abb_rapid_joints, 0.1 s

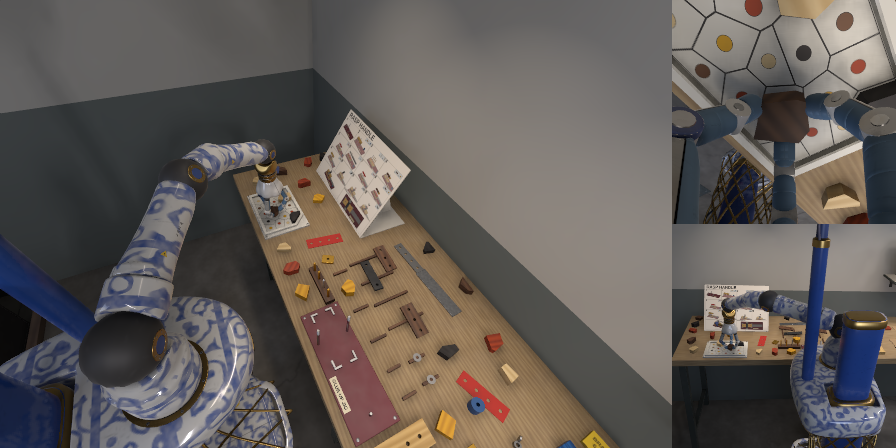R joints -69 75 -36 49 39 64 102, 427 512 43, 1 0 -100, 45 -89 0, 33, tips 0 -26 146, 22 12 146, -20 12 146. Torso joints 591. Base. Camera 261 -296 842, 32 60 -74, 90 -43 4
MoveAbsJ [-68.5,75.4,-36.2,49.3,39.1,64.3,102.1], vmax, fine, tool0;
g_MoveTo 33.1;
Set_thumb [0.0,-25.6,146.4];
Set_index [22.0,12.1,146.3];
Set_middle [-19.7,11.7,145.9];
Set_torso [590.6];
Set_base [0.0,0.0,0.0];

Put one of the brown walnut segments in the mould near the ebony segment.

MoveAbsJ [-68.5,75.4,-36.1,49.3,39.1,64.2,102.0], vmax, fine, tool0;
g_MoveTo 18.4;
Set_thumb [0.0,-11.2,140.7];
Set_index [6.0,-0.9,138.3];
Set_middle [-4.8,1.9,138.0];
